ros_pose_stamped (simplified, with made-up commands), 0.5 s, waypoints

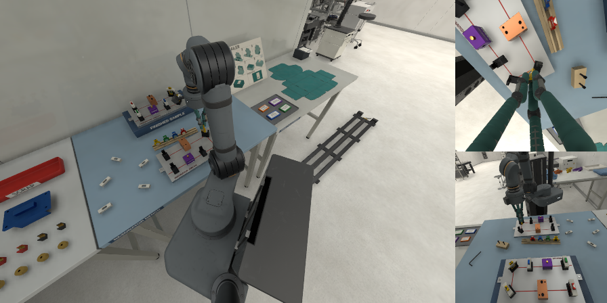R 299 -362 122, 1 -1 -100, 96 -29 1, 10. Base. Camera -32 102 664, 22 -54 -81, -92 -38 0
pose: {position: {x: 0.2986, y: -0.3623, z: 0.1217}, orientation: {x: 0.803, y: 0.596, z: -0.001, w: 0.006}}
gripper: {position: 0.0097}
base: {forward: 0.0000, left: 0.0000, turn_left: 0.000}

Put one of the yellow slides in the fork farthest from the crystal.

pose: {position: {x: 0.2336, y: -0.3443, z: 0.1150}, orientation: {x: 0.975, y: 0.223, z: 0.005, w: 0.001}}
gripper: {position: 0.0000}
